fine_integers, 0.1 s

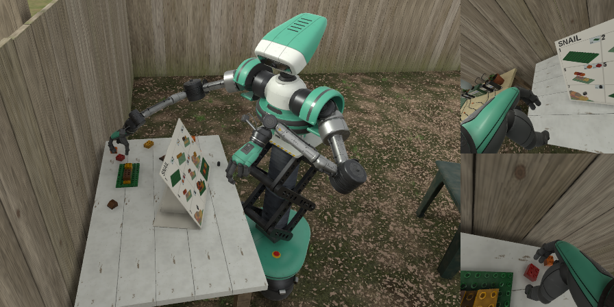R 625 -492 59, 1 1 -100, 56 -83 0, 53, tips 15 12 124, 23 80 125, 6 81 126, -10 41 63, -22 39 58. L 462 192 265, 0 0 -100, -100 0 0, 53, tips 15 -13 124, 24 -81 126, 6 -81 125, -10 -40 66, -21 -39 60. Base. Camera 1129 892 1001, -55 -62 -55, -77 63 5
62485,-49235,5883,-29974,-9174,-149,5322,1486,1242,12422,2348,8035,12538,650,8094,12563,-976,4097,6348,-2158,3947,5832,46220,19184,26478,22212,-22208,-1,5259,1515,-1329,12435,2388,-8103,12560,579,-8071,12538,-1027,-3998,6579,-2115,-3860,5976,0,0,0

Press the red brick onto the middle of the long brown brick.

62025,-50874,4824,-30266,-8449,-99,5377,1485,1189,12422,2354,8053,12540,603,8137,12514,-976,4103,6521,-2132,3949,5852,46232,19203,26422,22212,-22206,-2,5252,1482,-1314,12434,2386,-8123,12561,582,-8052,12534,-1033,-4006,6556,-2079,-3860,5971,1,2,0
